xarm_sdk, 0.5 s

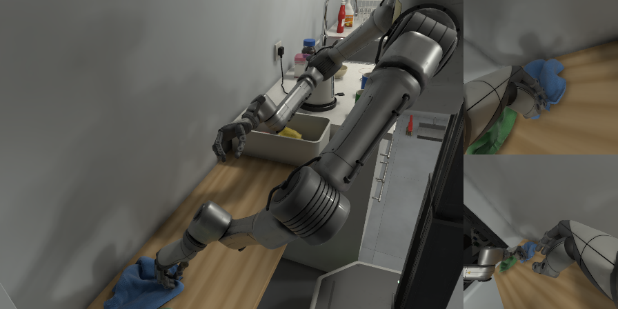R 541 153 212, -31 86 -40, 94 34 0, 26, tips 15 30 134, 25 72 136, 7 72 135, -11 73 131. L 576 496 16, 4 2 -100, -84 -55 -4, 0, tips 18 -48 131, 26 -61 135, 6 -61 134, -11 -59 131. Camera 139 1014 818, 35 -77 -54, -92 -38 -6
right.set_servo_cartesian([540.6, 153.2, 211.5, 179.7, -66.2, 110.1])
right.set_gripper_position(214)
right.move_thumb(15.1, 29.6, 134.2)
right.move_index(24.7, 71.6, 135.7)
right.move_middle(6.5, 72.1, 135.0)
right.move_ring(-11.1, 72.6, 131.3)
left.set_servo_cartesian([575.8, 496.1, 16.4, -177.5, -0.3, -56.9])
left.set_gripper_position(0)
left.move_thumb(18.4, -47.6, 130.7)
left.move_index(25.5, -61.5, 134.6)
left.move_middle(6.5, -60.9, 133.9)
left.move_ring(-11.0, -58.8, 131.5)

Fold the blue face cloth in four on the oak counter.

right.set_servo_cartesian([540.9, 153.1, 211.3, 179.9, -66.2, 110.0])
right.move_thumb(14.8, 30.0, 134.3)
right.move_index(24.7, 71.4, 135.0)
right.move_middle(6.6, 72.6, 135.0)
left.set_servo_cartesian([575.3, 495.1, 15.6, -177.3, 0.3, -57.1])
left.move_thumb(20.3, -70.4, 119.9)
left.move_index(21.3, -42.3, 127.0)
left.move_middle(5.8, -51.5, 131.0)
left.move_ring(-11.0, -56.5, 131.5)
